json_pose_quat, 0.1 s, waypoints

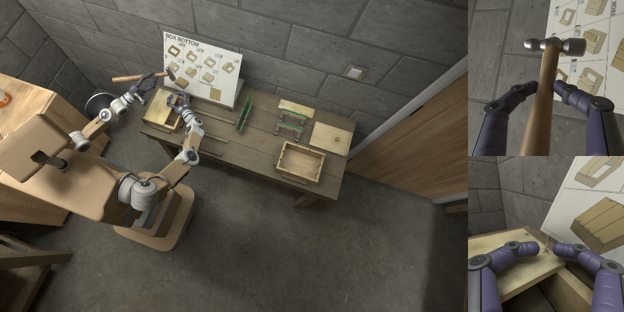R 614 -52 85, 59 81 -3, 81 -59 0, 15, tips 0 -16 130, 0 16 130. L 592 1 250, 82 -51 25, 18 -17 -97, 15, tips 0 16 145, 0 -16 146. Base. Camera -14 -662 1385, 29 12 -95, 35 -94 -1
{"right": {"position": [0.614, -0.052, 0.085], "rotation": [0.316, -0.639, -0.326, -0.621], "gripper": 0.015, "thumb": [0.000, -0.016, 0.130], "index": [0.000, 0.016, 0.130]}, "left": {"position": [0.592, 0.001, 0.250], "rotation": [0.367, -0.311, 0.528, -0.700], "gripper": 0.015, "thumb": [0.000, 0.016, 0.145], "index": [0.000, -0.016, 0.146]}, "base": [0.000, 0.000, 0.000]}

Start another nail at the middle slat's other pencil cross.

{"right": {"position": [0.597, -0.077, 0.100], "rotation": [0.302, -0.663, -0.334, -0.598], "gripper": 0.014, "thumb": [0.000, -0.015, 0.130]}, "left": {"position": [0.592, 0.001, 0.251], "rotation": [0.367, -0.310, 0.526, -0.701], "gripper": 0.001, "thumb": [0.000, -0.010, 0.131], "index": [0.000, 0.021, 0.124]}}
